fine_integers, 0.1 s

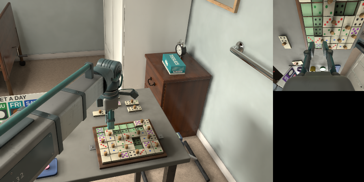R 343 -587 872, 0 0 -100, -89 46 0, 26. Base. Camera -230 -140 1485, 59 -60 -54, -69 -72 4
34287,-58720,87171,16259,-26881,7,2573,0,0,0

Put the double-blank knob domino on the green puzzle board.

38567,-62605,87171,17187,-26298,7,2573,6,14,-1
